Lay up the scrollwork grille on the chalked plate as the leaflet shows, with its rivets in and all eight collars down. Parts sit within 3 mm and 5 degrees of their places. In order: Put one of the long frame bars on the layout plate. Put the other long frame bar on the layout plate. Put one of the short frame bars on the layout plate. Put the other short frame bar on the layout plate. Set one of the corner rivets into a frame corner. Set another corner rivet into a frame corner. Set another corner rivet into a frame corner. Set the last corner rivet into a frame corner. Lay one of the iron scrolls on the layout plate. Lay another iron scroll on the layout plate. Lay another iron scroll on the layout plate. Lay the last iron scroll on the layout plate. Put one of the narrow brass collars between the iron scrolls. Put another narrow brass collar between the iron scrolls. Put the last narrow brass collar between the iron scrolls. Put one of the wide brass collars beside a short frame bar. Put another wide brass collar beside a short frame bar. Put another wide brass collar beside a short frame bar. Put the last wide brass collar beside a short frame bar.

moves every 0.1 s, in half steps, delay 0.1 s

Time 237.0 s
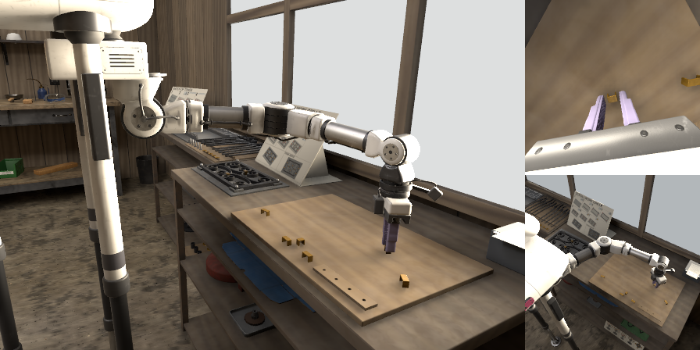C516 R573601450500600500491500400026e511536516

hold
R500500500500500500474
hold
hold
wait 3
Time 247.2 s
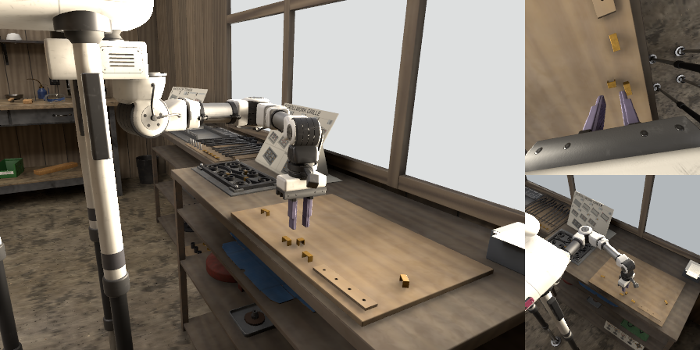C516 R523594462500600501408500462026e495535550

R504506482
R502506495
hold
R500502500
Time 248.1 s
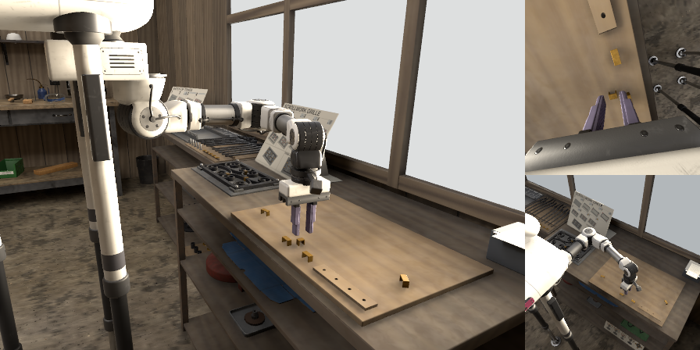C516 R524595458500600501407501462026e498536545

R500502500
R502512499
R502522499
R502522499
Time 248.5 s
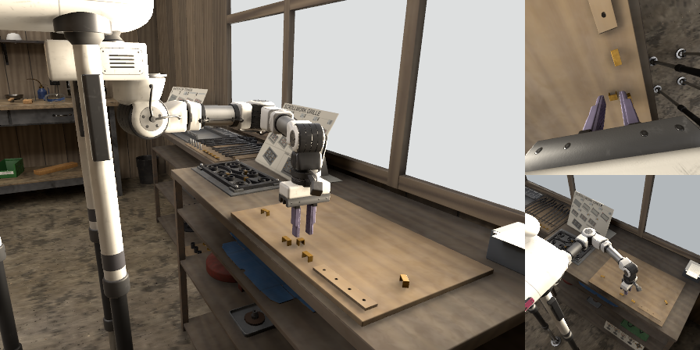C516 R524597458500600501408500462026e498537545

R500514500
R500510500
R500510500
R500508500
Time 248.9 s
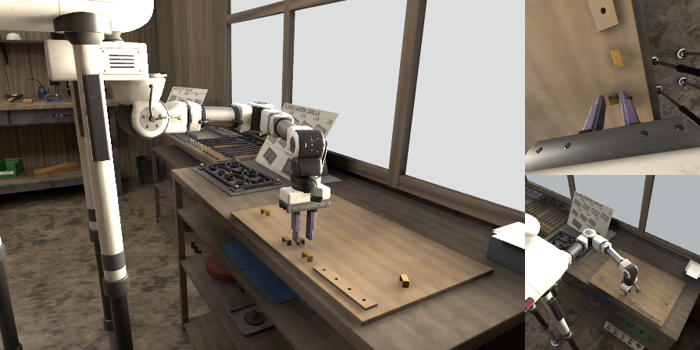C516 R524600458500600501408500462026e498538545

R500506500
hold
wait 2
R500500500502500499474
hold
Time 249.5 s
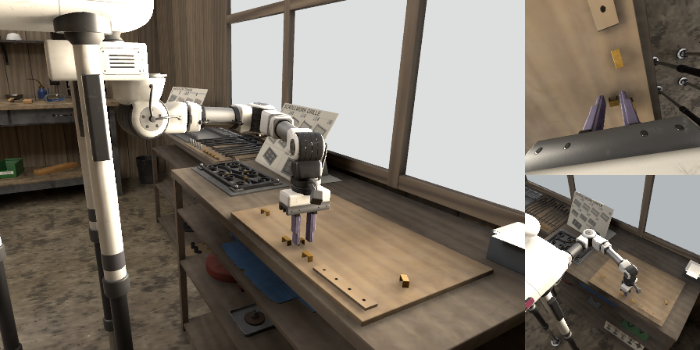C516 R524601458500600501408500462026e498539545

hold
hold
hold
hold
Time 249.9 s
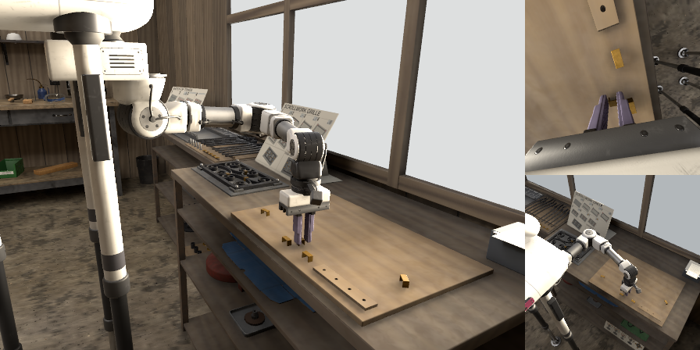C516 R524601458500600502408501462016e498539544

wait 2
R500490500
R498478501
R498462505
R495450516
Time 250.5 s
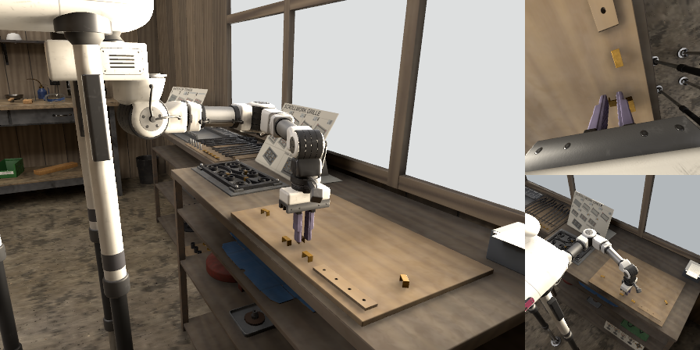C516 R524599458501600502408501462016e498538545

R485454546
R475468574
R470484594498498501500e430502583
R467492602
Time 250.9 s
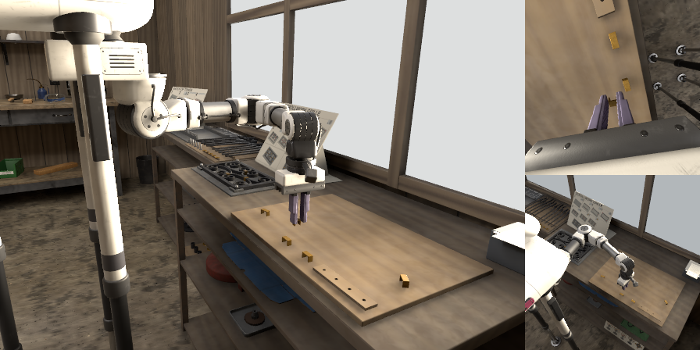C516 R521590467501600502408501462016e493533553

R465498606501498502500
R464500604501498502500
R465500606
R465500606500498500500e391502563
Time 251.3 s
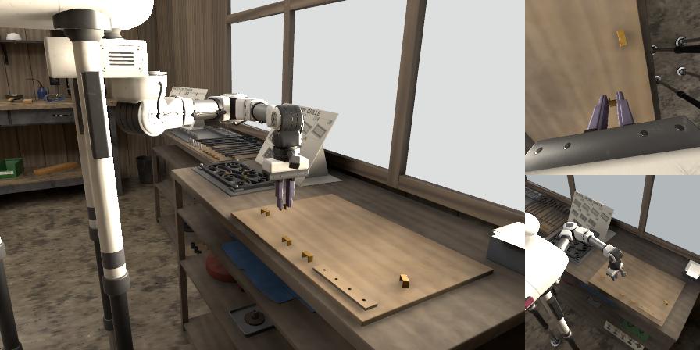C516 R514589489500600501408501460016e474533570

R465500606e388502553
R466498605503498501500e385504548
R466498605503496501500
R466500605
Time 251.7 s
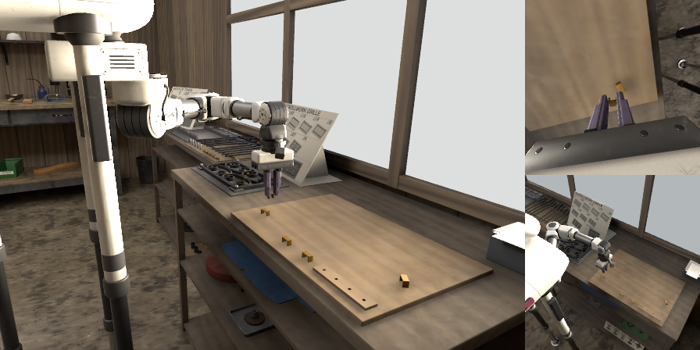C516 R506589511500600501409501459016e450534582

R466500605500498500500
R466500605500498500500
R465500606
R465500608502498499500
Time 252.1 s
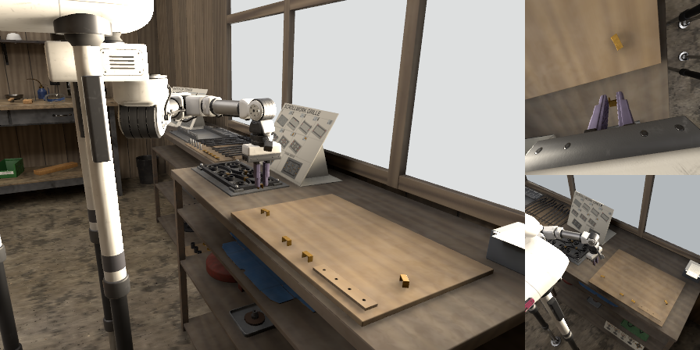C516 R499589533500600501409500458016e425534586

R465500608
R467500607501498502500
R467500607501496502500e430506487
R465500606
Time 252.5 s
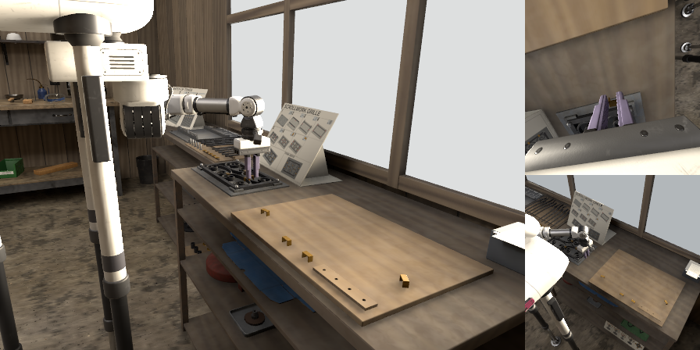C516 R492589556500600501410500457016e406533585

R465500606502498499500
R465502608502498499500
R467500607
R466500605503498501500
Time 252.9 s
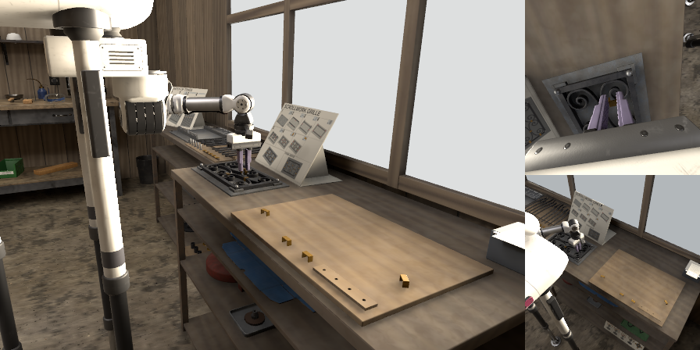C516 R484589578500600501411500455016e393534581

R465500606e480504492
R465500608500496500500e484504495
R465500608500496500500
R466500605
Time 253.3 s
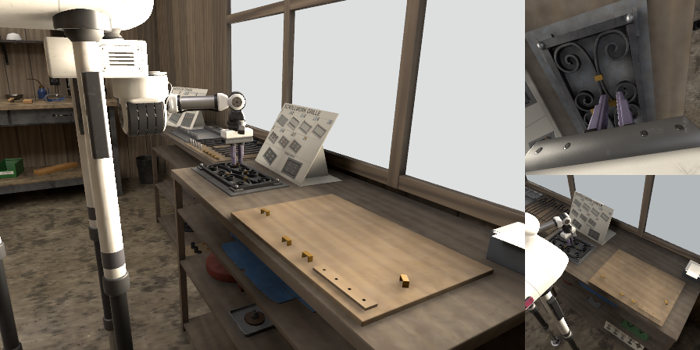C516 R477589601500600501412500453016e388534579

R467504598
R470516590503498501500
R478528567
R487536545
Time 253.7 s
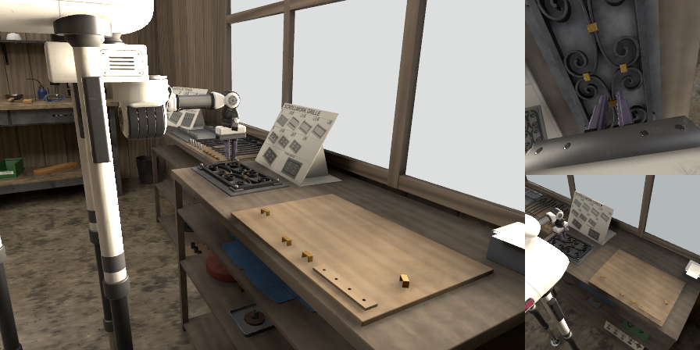C516 R470590621499600501412500452016e389534580

R493530522
R497520508500500500500
R500512500
R502506499
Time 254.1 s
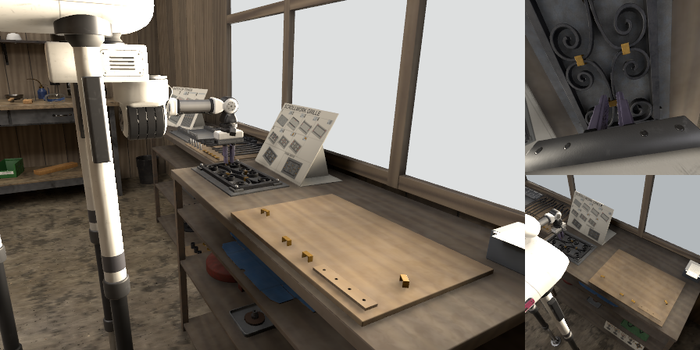C516 R468596627499600501412500452016e390536580

hold
hold
R500500500
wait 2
R502506499
R502510499503500501500
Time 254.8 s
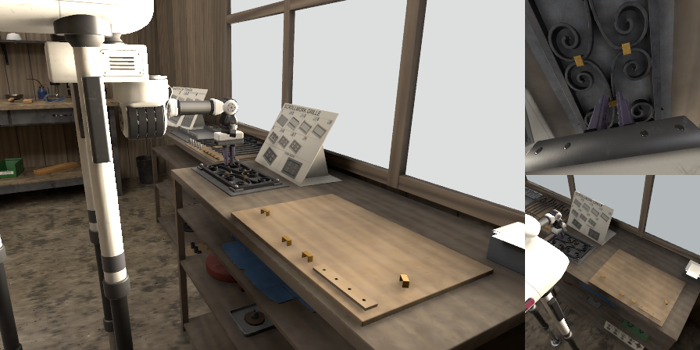C516 R468597627499600501412500452016e390537580

R502510499
R500508500
R498508501
R500510500
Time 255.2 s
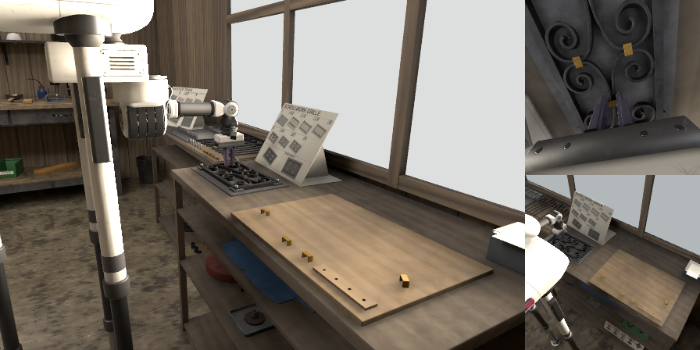C516 R468599627499600502412500452016e390537580

R500510500
R500514500
R500512500
R500508500
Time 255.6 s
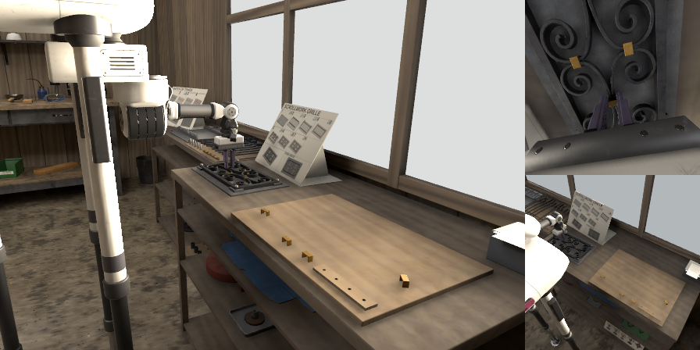C516 R468601627499600502412500452016e390538580

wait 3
R500500500500500500510
R500500500500500500506
hold
hold
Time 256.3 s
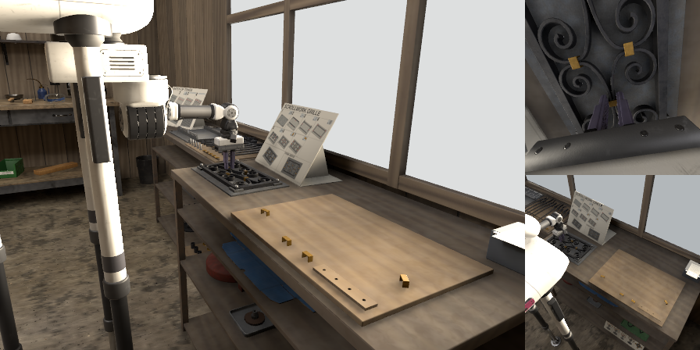C516 R468602627499600502412500452016e390539580

hold
hold
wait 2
R500490500500500500514
R501478497
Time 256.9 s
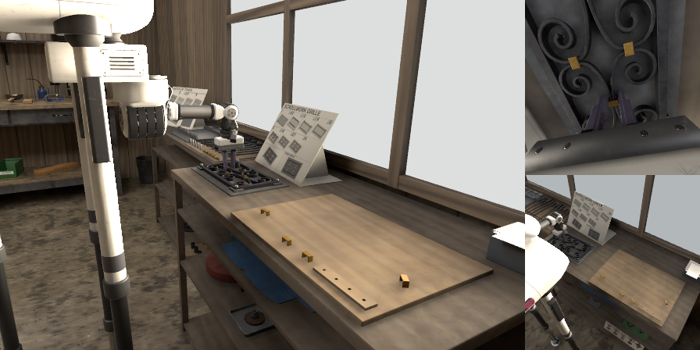C516 R468602627499600502412500452022e390539580

R507466487
R514460470500498500500
R527468443500494500500
R539482419500490500500
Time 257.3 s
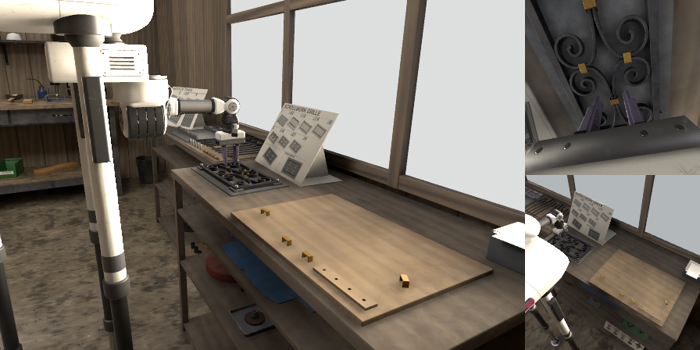C516 R470595623499600503413500451036e390536580

R547492404498488501500
R549496398497486499500
R548500397497486499500e524508508
R549500398500486500500e530512509
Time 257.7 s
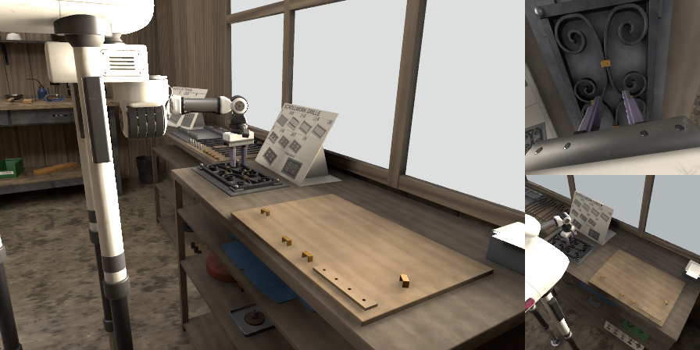C516 R480593603499600502418500443036e391534581

R551500397500488500500e535508511
R551500397497488499500
R548502397497486499500
R548502397498486501500
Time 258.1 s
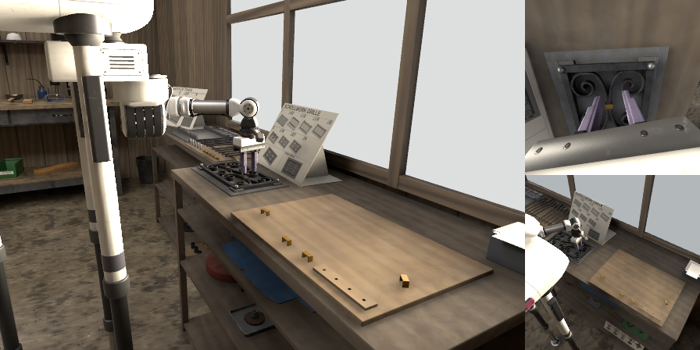C516 R490593582499600502423500436036e399535583

R549500398498486501500
R549500398497486499500
R547500399499486498500
R547500399500486500500
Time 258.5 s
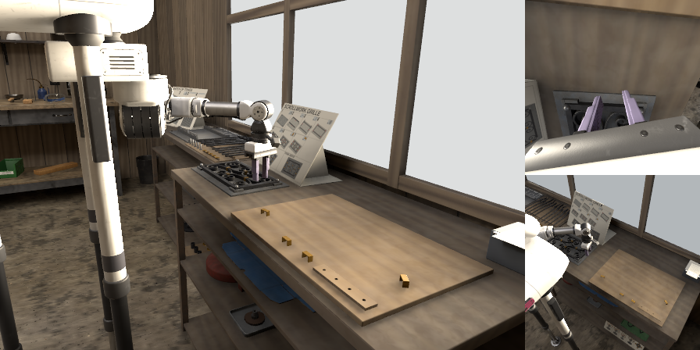C516 R501593560499600502431500428036e412535586

R549500398498486501500e592508500
R549500398497488499500e597510493
R549500398499488498500e599510487
R547498399500486500500
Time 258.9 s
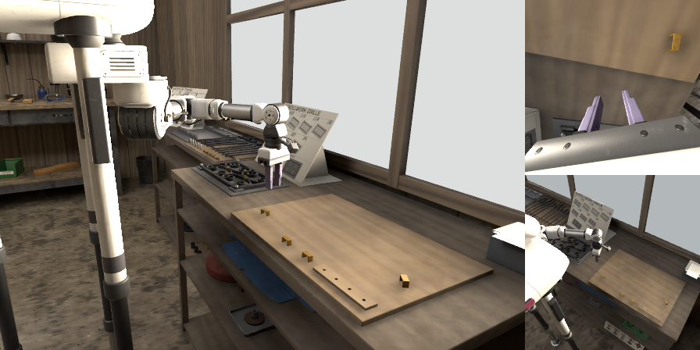C516 R511593539499600501438500422036e431536586

R549500398500486500500
R549502398500486500500
R549500398499486498500
R547500399499486498500
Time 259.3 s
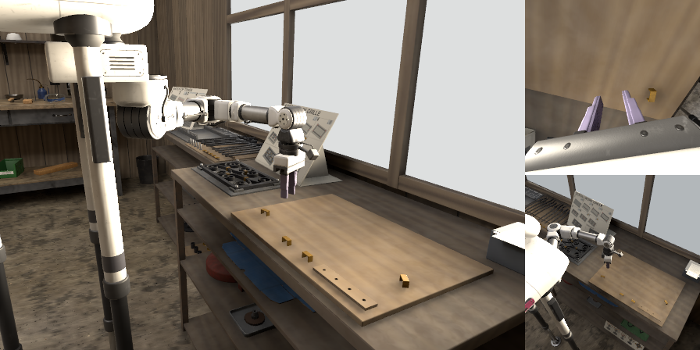C516 R521593517498600502446501416036e454537581

R547500399499488498500
R550500400498488501500
R550500400498486501500e590510434
R549500398500486500500
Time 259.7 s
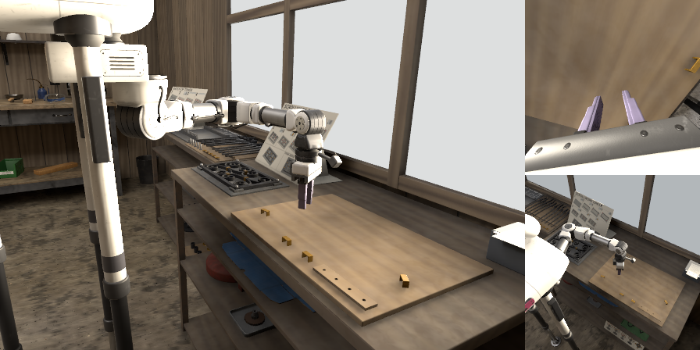C516 R532593496498600501454500411036e475536570

R549500398499486498500
R549500398499488498500
R550500400499488498500
R549500398501486497500
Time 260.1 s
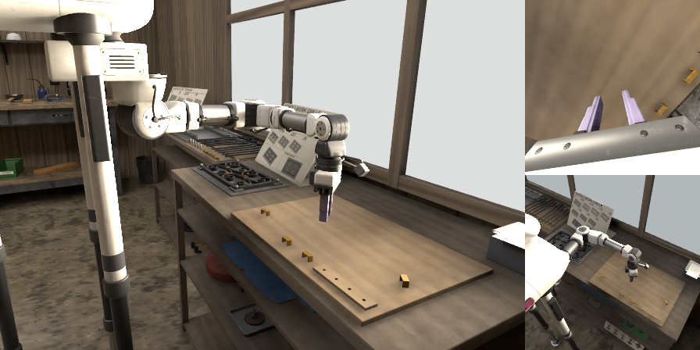C516 R542593474498600501463500407036e492537553

R549500398501486497500
R549500398499486498500
R552500399499486498500
R552500399499486498500
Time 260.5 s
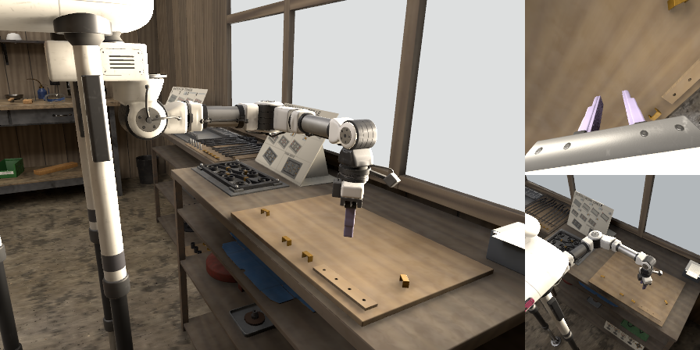C516 R552593453499600501473500404036e505536533

R552500399499488498500
R550500400499488498500
R548500406499488498500
R543500413499488498500
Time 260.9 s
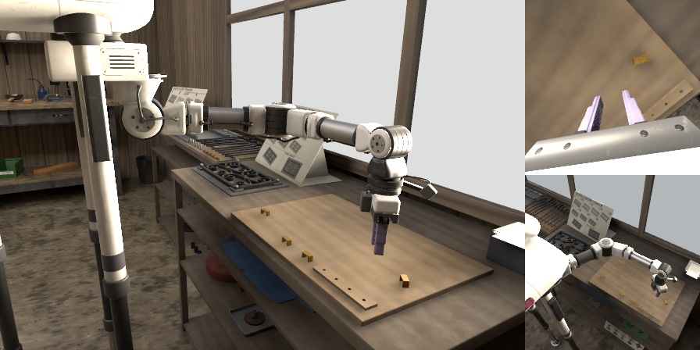C516 R562593431499600500482500402036e512535510

R538502429
R530504444501496497500
R519506468
R510508484
